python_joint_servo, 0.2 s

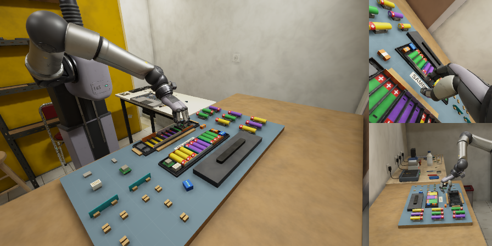R joints 117 15 54 103 -114 -64 108, 537 15 76, 8 -2 -100, 98 -21 8, 14, tips 13 26 104, 20 53 105, 5 53 105, -8 34 55. Torso joints 749. Base. Camera 848 -434 350, -49 75 -44, 85 53 -4
arm.servo_j([2.049, 0.268, 0.945, 1.791, -1.988, -1.120, 1.877])
arm.gripper.move(0.014)
arm.move_thumb(0.013, 0.026, 0.104)
arm.move_index(0.020, 0.053, 0.105)
arm.move_middle(0.005, 0.053, 0.105)
arm.move_ring(-0.008, 0.034, 0.055)
torso.move(0.749)
base.move(0.000, 0.000, 0.000)

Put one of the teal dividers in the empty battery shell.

arm.servo_j([2.105, 0.491, 0.855, 1.885, -2.053, -1.035, 1.780])
